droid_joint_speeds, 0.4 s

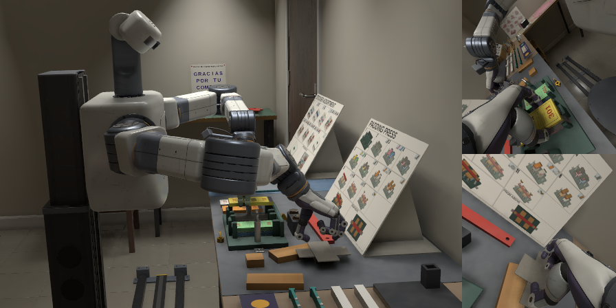R joints 96 57 -108 127 47 -68 82, 498 -196 840, 0 0 -100, 100 0 0, 34, tips 15 13 109, 15 81 111, 6 43 74, -10 40 66, -21 39 59. L joints 95 48 -98 136 90 -48 -3, 336 43 883, 2 0 -100, 0 100 0, 45, tips 15 -15 124, 24 -75 125, 7 -75 125, -10 -43 56, -22 -42 51. Torso joints 589. Base. Camera 212 -1449 1328, 6 98 -21, 100 -7 -3

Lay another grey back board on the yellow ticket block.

[-0.02, 0.00, -0.01, -0.01, -0.03, 0.01, 0.01, 0.65, 0.000, 0.000, 0.000, 0.000, 0.000, 0.000, 0.000, 0.000, 0.000, 0.000, 0.000, 0.000, 0.000, 0.000, 0.000, -0.03, -0.01, 0.00, -0.04, 0.07, 0.00, -0.05, 0.68, 0.000, 0.000, 0.000, 0.000, 0.000, 0.000, 0.000, 0.000, 0.000, 0.000, 0.000, 0.000, 0.000, 0.000, 0.000, 0.000, 0.000, 0.000, 0.000]
